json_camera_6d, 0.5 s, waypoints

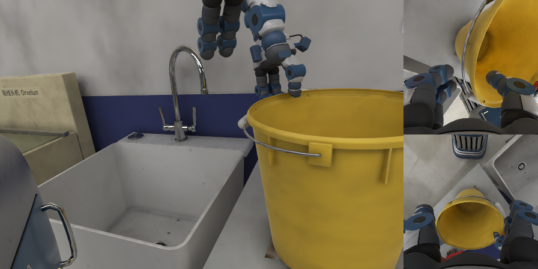R 47 -110 333, 10 94 34, -37 -28 89, 115, tips 0 -72 116, 15 70 117, -15 70 117. L 165 -87 559, 23 97 -7, 26 -13 -96, 49, tips 0 36 116, 15 -35 118, -15 -35 118. Camera 1243, -11 -93 -34
{"right": {"position": [0.047, -0.110, 0.333], "rotation": [-0.924, 0.218, -0.316, -0.369, -0.279, 0.887], "gripper": 0.115, "thumb": [0.000, -0.072, 0.116], "index": [0.015, 0.070, 0.117], "middle": [-0.015, 0.070, 0.117]}, "left": {"position": [0.165, -0.087, 0.559], "rotation": [0.937, -0.205, 0.282, 0.258, -0.134, -0.957], "gripper": 0.049, "thumb": [0.000, 0.036, 0.116], "index": [0.015, -0.035, 0.118], "middle": [-0.015, -0.035, 0.118]}}

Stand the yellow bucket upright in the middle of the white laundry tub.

{"right": {"position": [0.046, -0.110, 0.333], "rotation": [-0.924, 0.218, -0.315, -0.369, -0.279, 0.887], "gripper": 0.115, "thumb": [0.000, -0.072, 0.116], "index": [0.015, 0.070, 0.117], "middle": [-0.015, 0.070, 0.117]}, "left": {"position": [0.173, -0.045, 0.564], "rotation": [0.937, -0.207, 0.282, 0.258, -0.133, -0.957], "gripper": 0.045, "thumb": [0.000, 0.034, 0.116], "index": [0.015, -0.034, 0.117], "middle": [-0.015, -0.034, 0.117]}}
